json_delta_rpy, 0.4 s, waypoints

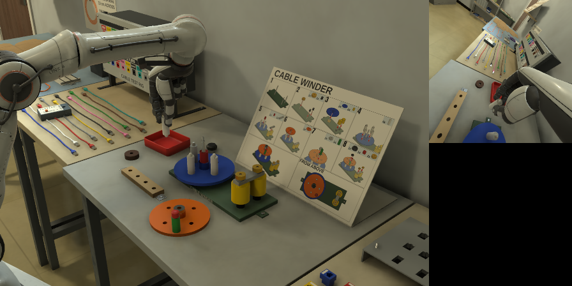R 627 -95 161, 0 0 -100, 53 85 0, 10, tips 22 49 176, 34 82 178, 9 79 178, -14 60 80, -31 59 73. Base. Camera -357 -873 700, 76 48 -45, 52 -85 -2

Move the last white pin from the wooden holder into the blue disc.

{"arm": {"position": {"x": 34.7, "y": -90.6, "z": 16.3}, "rotation": {"roll": 0.0, "pitch": 0.1, "yaw": 0.5}, "grip": 0.00, "thumb": {"thumb_x": 0.9, "thumb_y": 9.4, "thumb_z": -3.0}, "index": {"index_x": -2.0, "index_y": -7.0, "index_z": -2.0}, "middle": {"middle_x": 0.0, "middle_y": -6.0, "middle_z": -2.0}, "ring": {"ring_x": 0.1, "ring_y": 1.5, "ring_z": -0.7}, "little": {"little_x": 0.5, "little_y": 0.0, "little_z": -0.1}}, "base": {"forward": -0.1, "left": 0.0, "turn_left": 0.0}}
